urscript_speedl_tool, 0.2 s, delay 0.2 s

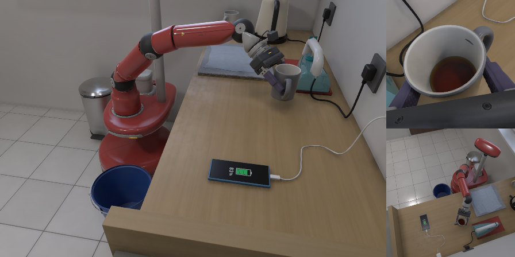R 298 424 787, 61 55 -57, -68 0 -73, 78. Camera 1268, 0 61 79, 100 0 0

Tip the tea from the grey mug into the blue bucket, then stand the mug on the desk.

speedl(in_tool([-0.012, 0.030, -0.026, -0.07, 0.04, 0.06]), a=5)
rq_move(98)
